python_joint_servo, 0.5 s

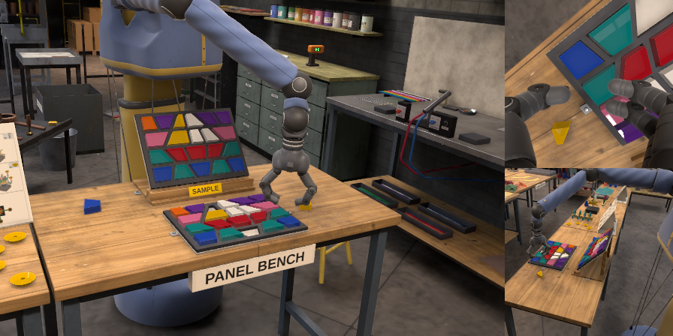R joints 93 18 -131 64 -55 19 -76, 950 -212 67, -1 -2 -100, -80 -61 2, 46, tips 0 -35 159, 15 33 160, -15 34 160. Torso joints 895. Base. Camera 1917 -1291 693, -68 65 -34, 68 73 6
arm.servo_j([1.630, 0.310, -2.285, 1.116, -0.966, 0.323, -1.333])
arm.gripper.move(0.046)
arm.move_thumb(0.000, -0.035, 0.159)
arm.move_index(0.015, 0.033, 0.160)
arm.move_middle(-0.015, 0.034, 0.160)
torso.move(0.895)
base.move(0.000, 0.000, 0.000)

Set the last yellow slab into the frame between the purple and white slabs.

arm.servo_j([1.720, 0.147, -2.494, 1.231, -0.749, 0.389, -2.097])
arm.move_index(0.015, 0.034, 0.160)
